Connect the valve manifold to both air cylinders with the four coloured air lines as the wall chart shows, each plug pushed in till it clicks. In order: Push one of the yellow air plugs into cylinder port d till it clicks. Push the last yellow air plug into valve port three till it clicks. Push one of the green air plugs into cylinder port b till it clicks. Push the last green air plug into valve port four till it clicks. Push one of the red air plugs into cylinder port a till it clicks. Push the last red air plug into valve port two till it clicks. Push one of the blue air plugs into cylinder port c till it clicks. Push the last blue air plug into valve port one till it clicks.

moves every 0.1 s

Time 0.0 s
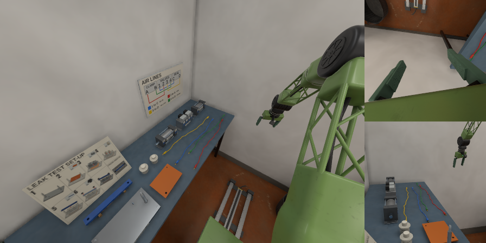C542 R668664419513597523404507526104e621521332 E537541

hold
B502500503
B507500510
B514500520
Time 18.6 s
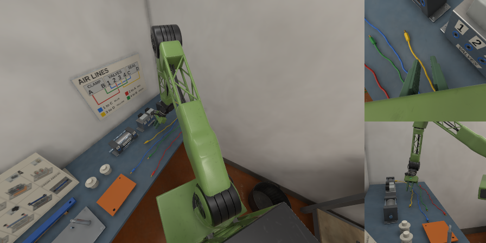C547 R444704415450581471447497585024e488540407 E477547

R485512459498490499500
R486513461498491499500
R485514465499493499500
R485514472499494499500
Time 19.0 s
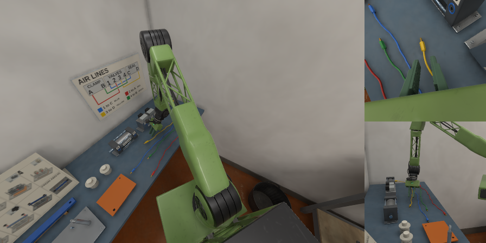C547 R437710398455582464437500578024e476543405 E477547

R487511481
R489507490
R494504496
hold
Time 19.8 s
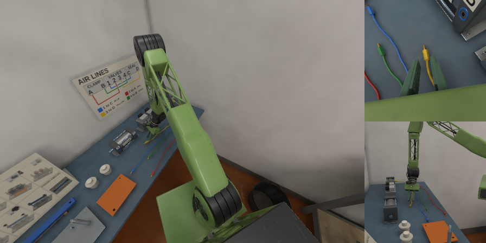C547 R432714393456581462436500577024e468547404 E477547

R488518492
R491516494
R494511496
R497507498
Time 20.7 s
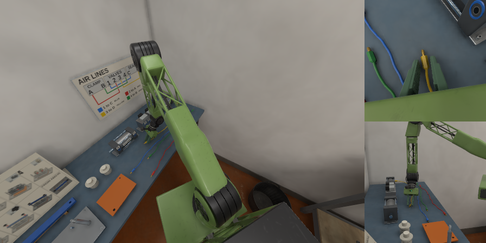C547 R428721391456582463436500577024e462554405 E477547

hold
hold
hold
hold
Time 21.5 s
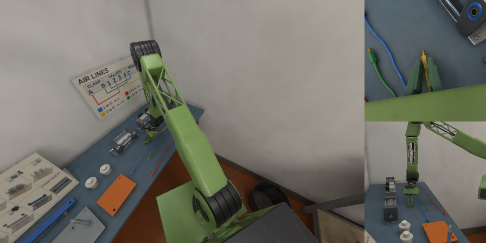C547 R429719391455582464438501578013e463552404 E477547

R501461507501515500500
R503454512500521500500
R507457519499524501500
R510465527500525501500
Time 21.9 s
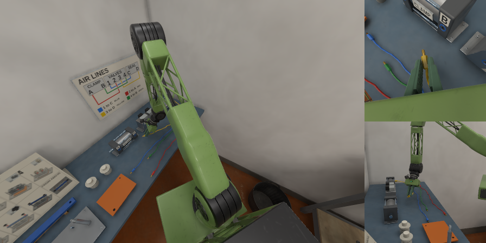C547 R430701397446582478463500593013e471535397 E477547

R513475534500526500500
R515482536500527500500
R518491540500527500500
R519499542500527500500
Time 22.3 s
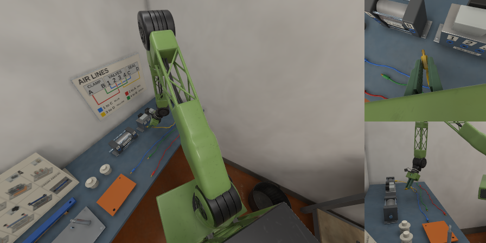C547 R437692412442581501502501600013e481527395 E477547

R521507544501527500500
R521514544501526499500
R518521542501523499500
R514526537501519500500
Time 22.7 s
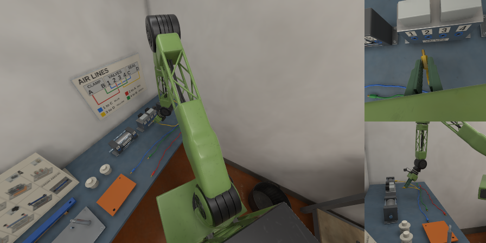C547 R445698431447582522539500592013e486532401 E477547

R505527529501513500500
R497525521500508499500
R492517514
R491508510501501500500
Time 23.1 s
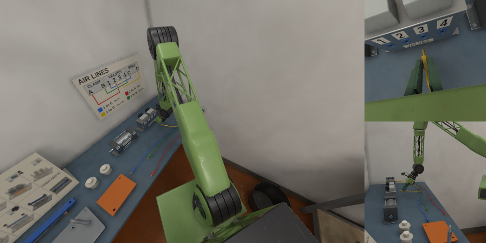C547 R446708441451582529552500586013e483541407 E477547

R494503505
R497501502
hold
R500500500
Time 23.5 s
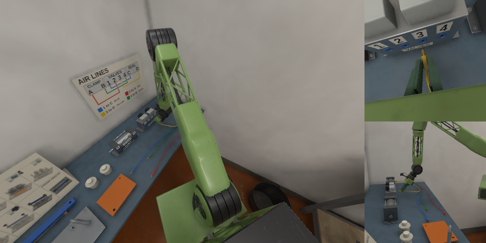C547 R444708443450581530552500586013e482543407 E477547

hold
R497501504
R494501508
R492501508
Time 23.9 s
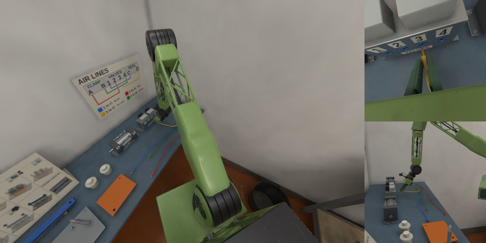C547 R442709445450582530552500586013e482543407 E477547

R492500506500500499500
R491499505
R491500506
R492500506
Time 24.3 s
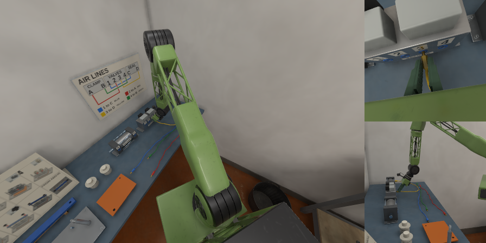C547 R439709447451582530552499586013e479544407 E477547

R490500506
R490500506
R490500506
R492500505
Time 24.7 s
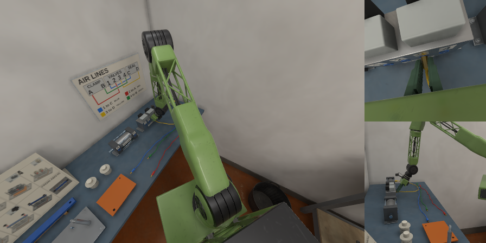C547 R436709448452583529552499586013e477544406 E477547

hold
R498500502
R501500500
R501500499
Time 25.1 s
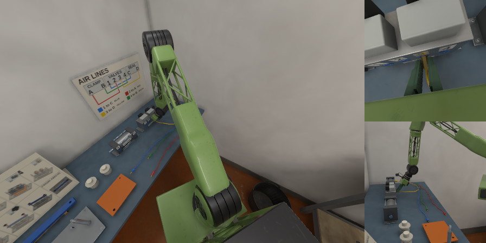C547 R437709448451582530552499586013e478544406 E477547

hold
hold
R500500500500500500500
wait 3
R500500500500500500511
hold
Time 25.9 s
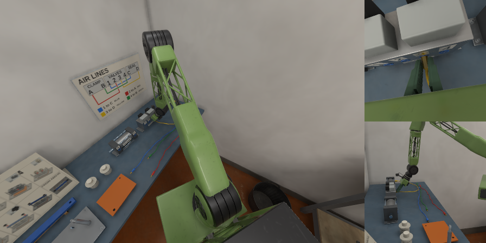C547 R437709448451582530552499586016e478544406 E477547

hold
hold
R502496499
R505486497
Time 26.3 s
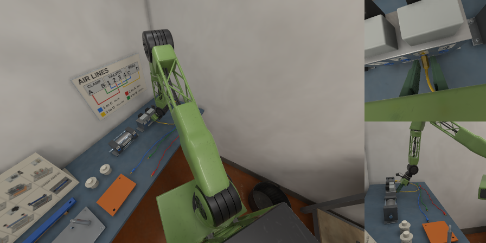C547 R437708448451582530552499586024e478544406 E477547

R507477490499496500500
R508475478499489500500
R508481468500482500500
R506489462500477500500
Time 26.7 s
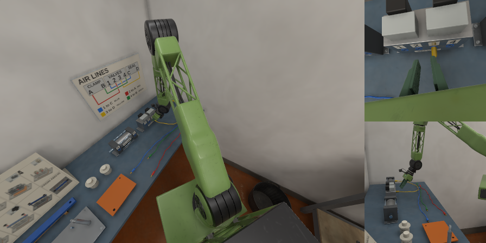C547 R440698437446582520534499594024e483534402 E477547

R505496460499475500500
R505500458499474499500
R505501456499474499500
R504502455499474500500
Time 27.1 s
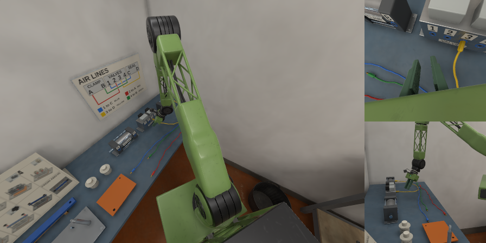C547 R442698419444583499497499600024e486532401 E477547

R505504454499474500500
R506504454500474499500
R506505453500474499500
R506506452499474499500
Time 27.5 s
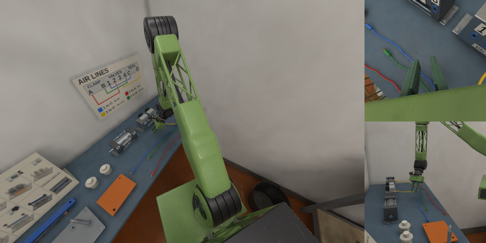C547 R445699399449583478459499591024e483532400 E477547

R506508452499474500500
R507510451500474500500
R507512452500476499500
R506516455499479499500
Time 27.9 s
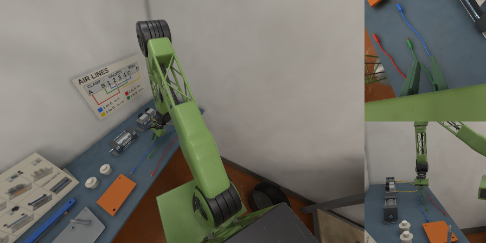C547 R448704378461584461429499571024e476535398 E477547

R504518460499482499500
R501518467500486500500
R497516473500491500500
R494512483
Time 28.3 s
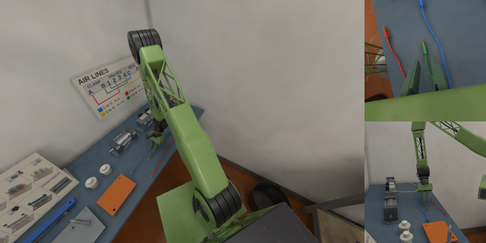C547 R447711365469584455418500557024e465542398 E477547

R494508490
R497503496
hold
hold
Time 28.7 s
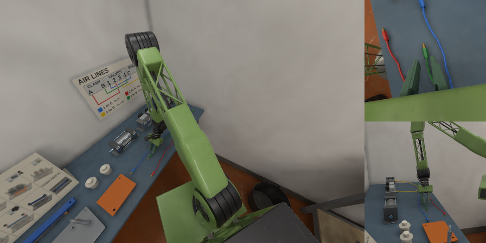C547 R446713363469584455418500557024e462544398 E477547

R495507494
R491515489
R490518488
R493516490
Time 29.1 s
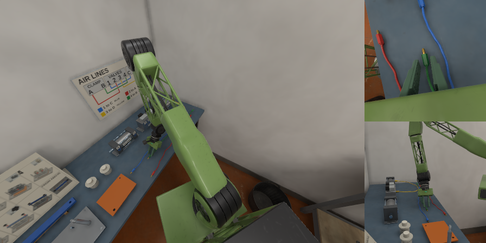C547 R443718359469584455418500557024e456550398 E477547

R496511494
R498507497
hold
hold
hold
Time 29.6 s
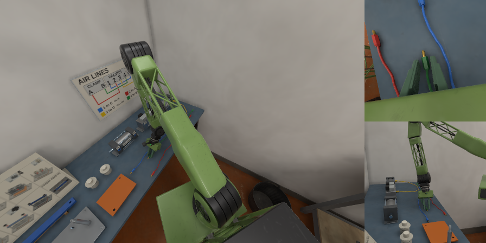C547 R442721358469584455418500557024e453554399 E477547

R500500500500500500476
hold
hold
hold
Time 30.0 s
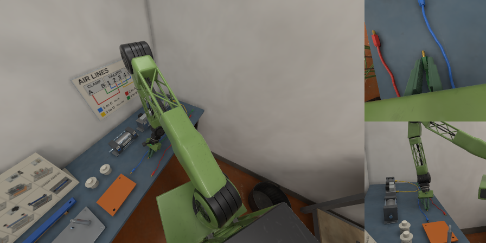C547 R442721357469584455418500557013e453554399 E477547

hold
hold
R499494502500502500500
R497484504500507500500
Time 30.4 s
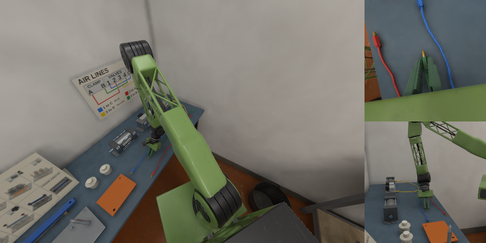C547 R442719358468584456419500559013e454553398 E477547

R494475507500514499500
R491472511499520499500
R489474515498523499500
R488480518498524499500
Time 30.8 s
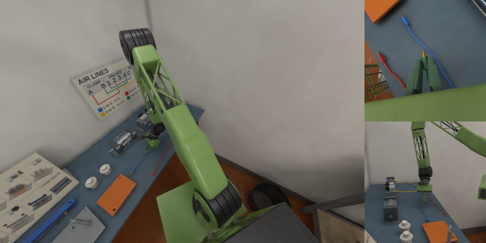C547 R437708364457584466441503581013e459541394 E477547

R488486518499525499500
R488490519499526500500
R488492520499525500500
R488493521498525500500
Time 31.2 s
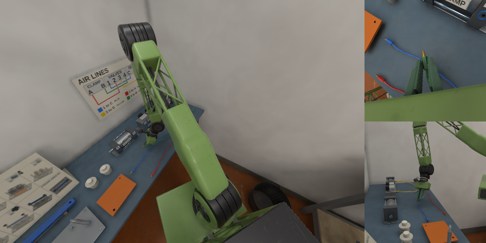C547 R432704372448583482476505597013e461536391 E477547

R488494520498525500500
R487495520499525500500
R486497521499525500500
R485500522499526500500
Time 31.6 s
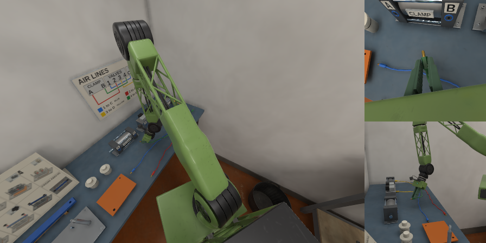C547 R426702381444583501514508599013e458534387 E477547

R484504522499525500500
R482510521499524500500
R482512520499521500500
R482512518500517501500
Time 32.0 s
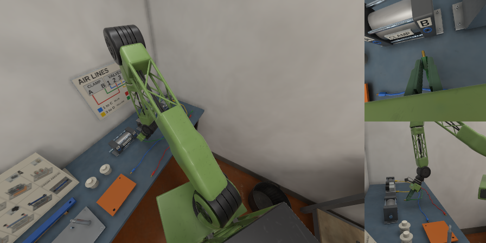C547 R419706391447583517545510588013e450537384 E477547

R485510515500511501500
R488508511500505500500
R492504508
R496502503
